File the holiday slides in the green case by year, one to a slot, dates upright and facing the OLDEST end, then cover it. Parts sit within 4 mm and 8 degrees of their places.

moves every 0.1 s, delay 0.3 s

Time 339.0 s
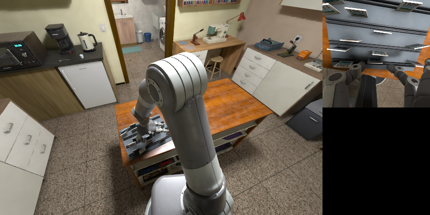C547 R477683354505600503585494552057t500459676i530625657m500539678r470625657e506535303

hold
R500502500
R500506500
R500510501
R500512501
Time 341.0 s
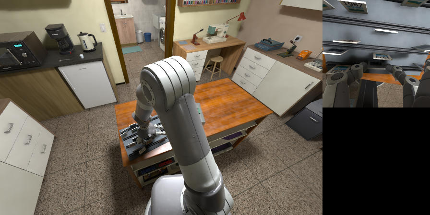C547 R477691354505600503585494553047t500464676i530626656m500534678r470626656e502539307

Rt500506498m500488497
hold
hold
hold
R500497500
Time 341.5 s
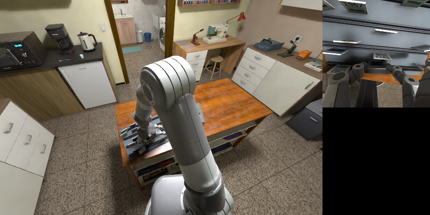C547 R477691354505600503585494553045t500466677i530626656m500534679r470626656e502539307

R500492500
R501481500
R501472500
R501467500
R502468502
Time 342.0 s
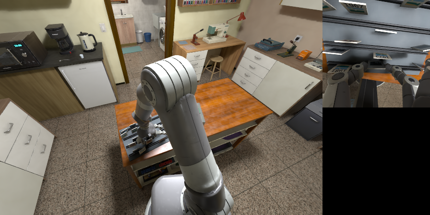C547 R477688354505600503585494553045t500465676i530626656m500533679r470626656e504536305

R507478508500499500500
R514488516
R521495525499498500500
R527499531
R532501535500498500500
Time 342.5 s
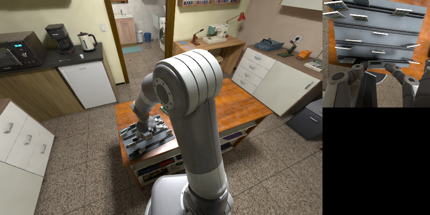C547 R479673357505600504584494553045t500465676i530626656m500533679r470626656e512531298

R534500538500497500500
R535500539
R535500539500498499500
R534500539501497499500e514510522
R535500538501498500500e515510522
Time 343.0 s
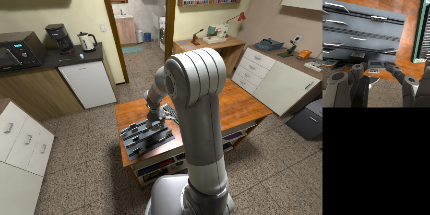C547 R495673375504600503582495557045t500465676i530626656m500533679r470626656e517535308

R535501538501498500500e513512522
R534502538500498500500
R534502538500498500500
R533503536501497500500
R528504530
